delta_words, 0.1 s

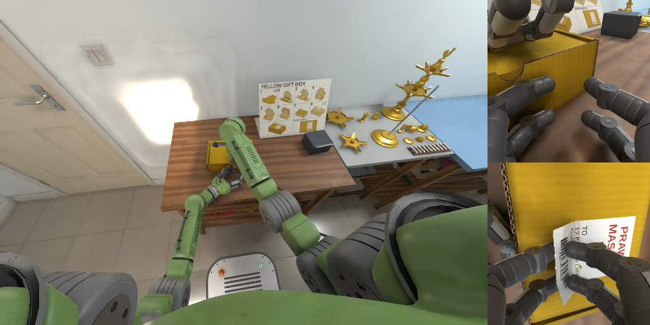R -45 639 503, -2 94 33, -6 -33 94, 2, tips 18 -14 144, 18 4 142, -18 5 142, -18 -11 144. L -29 699 428, 66 19 73, 74 0 -67, 26, tips 18 21 147, 18 -21 147, -18 -21 147, -18 21 147. Base. Head -8 55. Camera 1515, 0 82 57, 100 0 0

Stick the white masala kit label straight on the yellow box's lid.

R down 2 near 4 tipnear 11 tipright 1 open 11t500496501i500507502m500505502r500497501 L right 0 tipaway 0 open 1i500499500m500499499r500499500 B500500500
